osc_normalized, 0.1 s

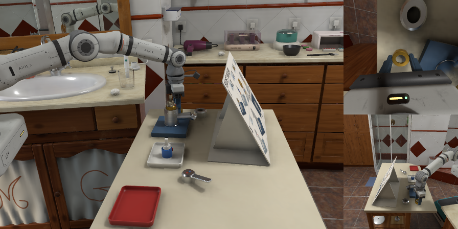R 762 269 28, 0 0 -100, 2 -100 0, 46. Camera 589 -966 533, 11 91 -39, 99 -14 -4

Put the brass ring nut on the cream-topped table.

[-0.002, 0.000, -0.017, -0.002, 0.005, 0.000, 0.36]
